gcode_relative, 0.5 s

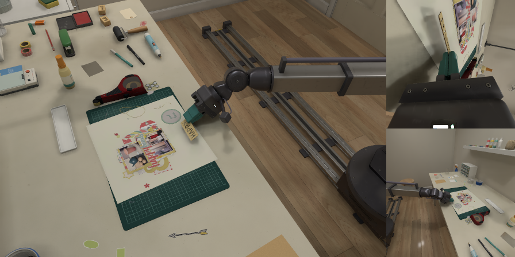R 921 -313 36, 83 0 -55, 55 0 83, 0. Base. Camera 1183 285 749, -27 -59 -76, -91 41 0

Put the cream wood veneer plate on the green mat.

G91 G1 X9.6 Y0.1 Z-9.1 A0.0 B3.3 C0.0 S0.0
